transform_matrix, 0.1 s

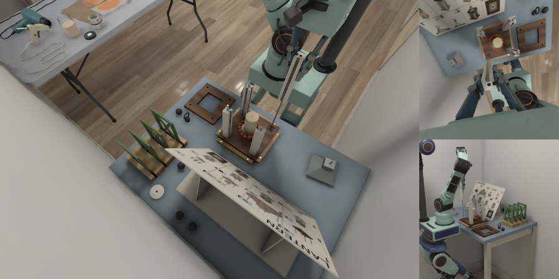R 261 108 317, 0 0 -100, 0 -100 0, 23. Base. Camera 692 203 698, -33 -33 -88, -63 78 -6
matrix: 1.000 -0.004 0.001 0.261 -0.004 -1.000 -0.001 0.108 0.001 0.001 -1.000 0.317; gripper: 0.023
base: 0.000 0.000 0.000

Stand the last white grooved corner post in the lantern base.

matrix: 1.000 -0.004 0.001 0.261 -0.004 -1.000 -0.001 0.108 0.001 0.001 -1.000 0.314; gripper: 0.012
